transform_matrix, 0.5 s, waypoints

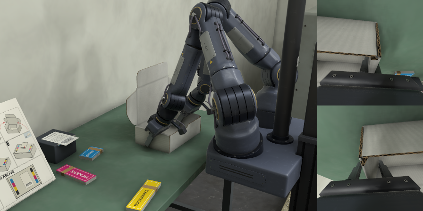R 449 -139 809, 50 1 -87, -1 100 0, 51. L 447 99 803, 49 0 -87, 0 100 0, 10. Base. Camera -388 1267 1483, 53 -78 -34, -82 -57 1
right matrix: -0.868 -0.011 0.496 0.449 -0.007 1.000 0.009 -0.139 -0.496 0.004 -0.868 0.809; gripper: 0.051
left matrix: -0.873 -0.003 0.487 0.447 -0.003 1.000 0.000 0.099 -0.487 -0.002 -0.873 0.803; gripper: 0.010
base: 0.000 0.000 0.000

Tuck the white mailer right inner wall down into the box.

right matrix: -0.867 -0.002 0.499 0.450 -0.001 1.000 0.002 -0.141 -0.499 0.002 -0.867 0.808; gripper: 0.007
left matrix: -0.867 -0.005 0.499 0.448 -0.003 1.000 0.005 0.100 -0.499 0.003 -0.867 0.799; gripper: 0.009
